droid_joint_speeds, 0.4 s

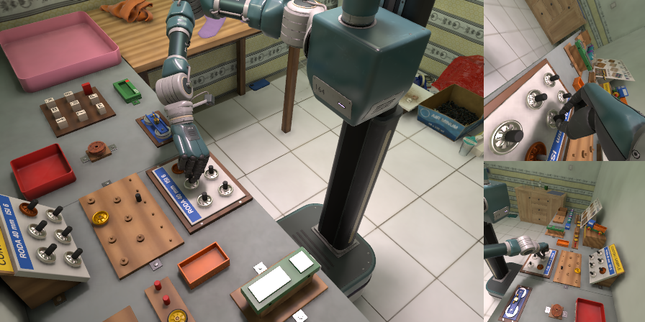R joints 94 64 -114 121 -75 30 118, 444 -93 50, 34 12 -93, -14 99 7, 2, tips 15 34 124, 16 56 126, 6 45 63, -10 43 56, -22 42 50. Torso joints 629. Base. Camera 680 524 765, -37 -59 -71, -84 54 0

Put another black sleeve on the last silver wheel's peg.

[-0.02, -0.01, 0.00, -0.01, -0.01, -0.01, -0.01, 1.00, -0.001, -0.008, 0.002, -0.001, 0.009, 0.005, 0.000, 0.000, 0.000, 0.000, 0.000, 0.000, 0.000, 0.000, 0.000, 0.000, 0.000, 0.000, 0.000]
